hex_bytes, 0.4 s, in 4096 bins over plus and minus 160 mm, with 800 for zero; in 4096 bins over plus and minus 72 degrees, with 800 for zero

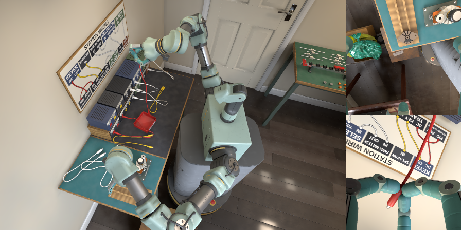R -144 618 739, -79 53 30, -37 -1 -93, 4, tips 0 -14 133, 5 4 132, -8 6 132. L -140 881 250, 0 100 0, 1 0 100, 142, tips 0 82 147, 71 -41 147, -71 -41 147. Base. Camera 1190, 4 83 56, 100 -5 0

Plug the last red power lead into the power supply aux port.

800802802800800800FFF8008008008008008008008008008027FF80180080080000080080080080080080080080080080E7F9877
